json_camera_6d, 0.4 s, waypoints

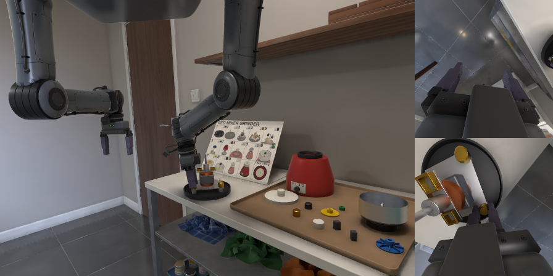R -56 177 954, 17 97 20, -10 22 -97, 22. L -359 55 976, 5 99 14, 98 -2 -20, 94. Base. Camera 365, -5 -99 -14
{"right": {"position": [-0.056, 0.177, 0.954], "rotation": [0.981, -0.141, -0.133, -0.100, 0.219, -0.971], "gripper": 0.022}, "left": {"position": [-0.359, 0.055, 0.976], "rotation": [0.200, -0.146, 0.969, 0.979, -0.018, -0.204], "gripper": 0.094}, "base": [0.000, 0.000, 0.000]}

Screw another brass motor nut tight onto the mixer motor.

{"right": {"position": [-0.056, 0.177, 0.954], "rotation": [0.535, 0.086, -0.841, -0.827, 0.258, -0.500], "gripper": 0.016}, "left": {"position": [-0.359, 0.055, 0.976], "rotation": [0.200, -0.146, 0.969, 0.979, -0.018, -0.204], "gripper": 0.094}, "base": [0.000, 0.000, 0.000]}
